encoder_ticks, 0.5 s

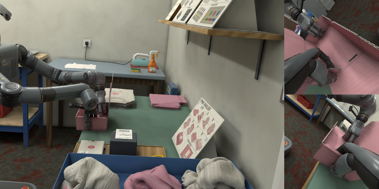R joints 54 51 -52 85 105 -68 -58, 592 -127 21, -1 3 -100, -3 100 3, 4, tips 15 41 123, 25 61 124, 6 63 122, -14 64 120. L joints 43 37 -37 91 66 -76 -47, 626 111 25, 20 18 -96, -8 98 17, 29, tips 16 -30 123, 23 -44 116, 6 -107 122, -13 -44 108. Torso joints 587. Base. Camera 848 -1641 626, 1 97 -26, 100 1 8
2663,2625,1452,3016,3240,1278,1384,4,15,41,123,25,61,124,6,63,122,-14,64,120,2543,2464,1627,3082,2802,1188,1512,29,16,-30,123,23,-44,116,6,-107,122,-13,-44,108,587,0,0,2048

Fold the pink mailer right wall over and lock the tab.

2691,2622,1422,3017,3229,1274,1407,0,20,65,111,23,46,119,6,61,122,-14,62,120,2544,2456,1614,3060,2794,1190,1512,14,20,-44,120,23,-38,112,6,-111,122,-13,-40,107,587,0,0,2048
